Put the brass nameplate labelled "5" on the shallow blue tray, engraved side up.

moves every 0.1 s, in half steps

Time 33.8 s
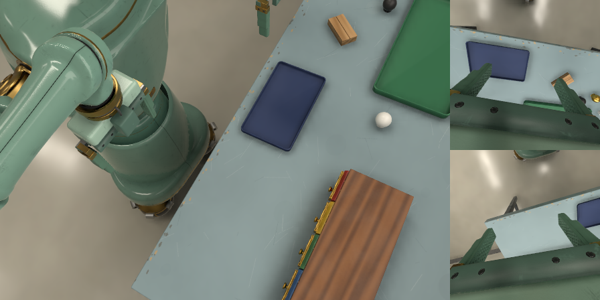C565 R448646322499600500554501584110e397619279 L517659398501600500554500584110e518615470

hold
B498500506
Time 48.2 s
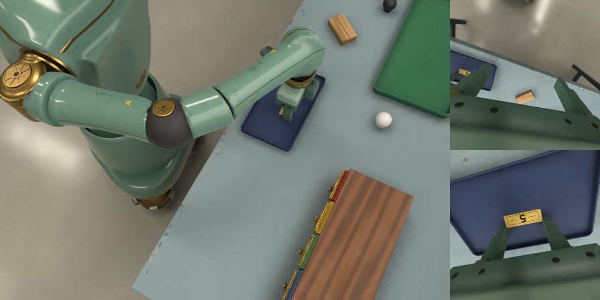C565 R526706370500600500548500588059e466647329 L508659431501600500535500593110e494615502

hold
hold
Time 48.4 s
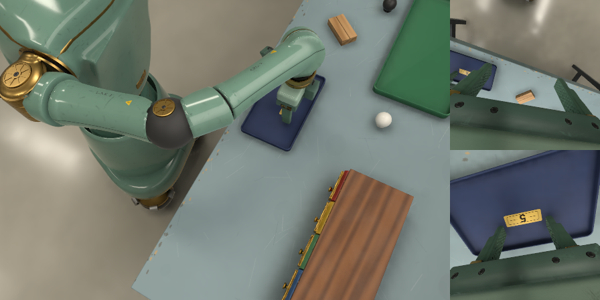C565 R526706370499600500548500588070e466647329 L508659431501600500536500593110e494615502

R498498499
R498494499
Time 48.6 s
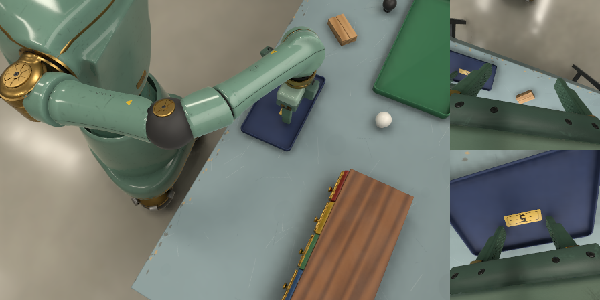C565 R526706370499600500548500588070e466647329 L508659431501600500536500593110e494615502

R500486500
R499470502500500500510
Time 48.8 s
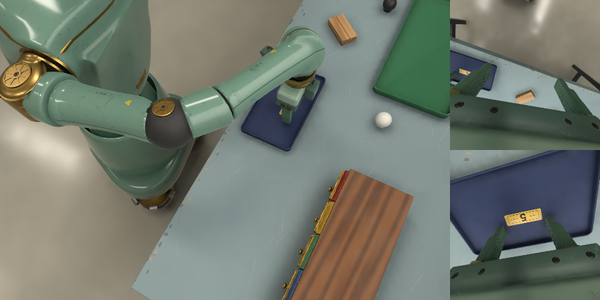C565 R526705370500600500548500588070e466646329 L508659431501600500536500593110e494615502

R494452504
R488434507
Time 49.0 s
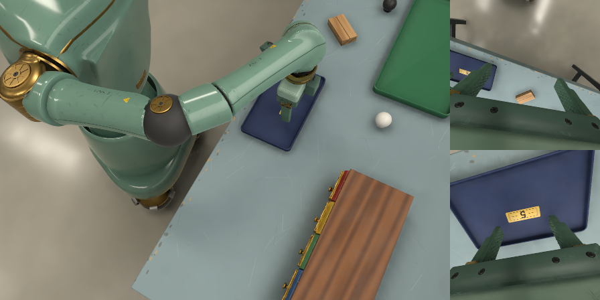C565 R526701370500600500548500588080e465643329 L508659431501600500535500593110e494615502

R484420510
R481414511e490456502
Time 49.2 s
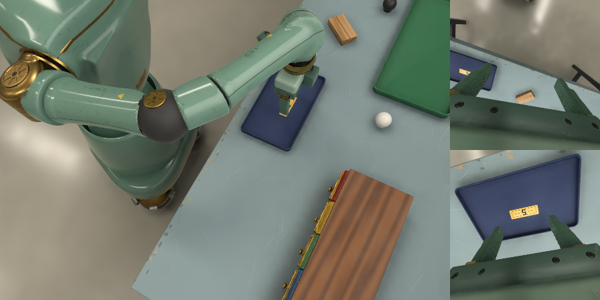C565 R524693371500600500548500588080e464638329 L508659431501600500536500593110e494615502

R481416511
R483432507
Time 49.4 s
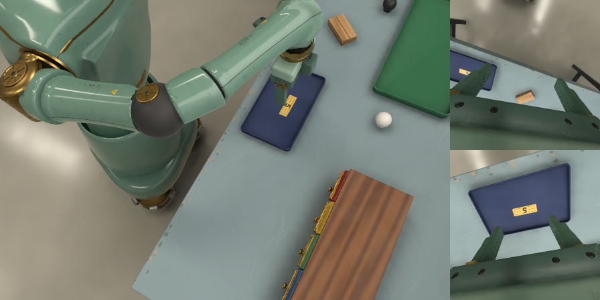C565 R522684372500600500548500588080e463634330 L508659431501600500536500593110e494615502

R488452507
R493474505
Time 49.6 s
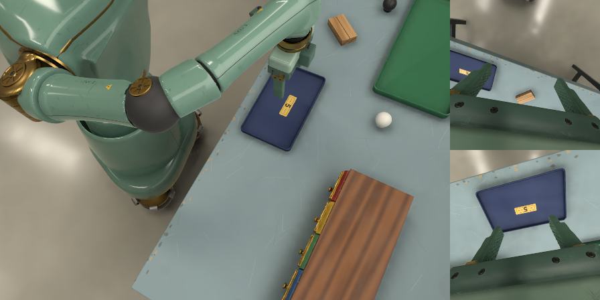C565 R521679373500600500548500588080e462631330 L508659431501600500536500593110e494615501

R496490503
R498496499
